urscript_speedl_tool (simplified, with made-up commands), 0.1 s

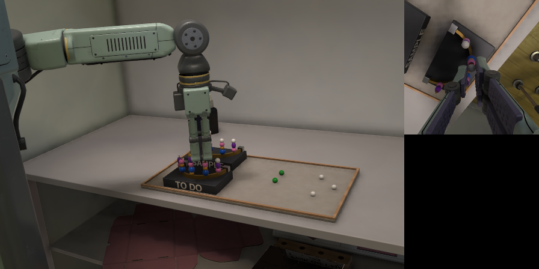R -29 335 893, 0 100 0, 7 0 -100, 11. Base. Camera 431, -3 32 95, 100 8 0

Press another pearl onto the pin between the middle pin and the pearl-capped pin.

speedl(in_tool([-0.004, 0.005, 0.023, 0.00, 0.00, 0.00]), a=5)
rq_move(238)
set_base([0.000, 0.000, 0.00])
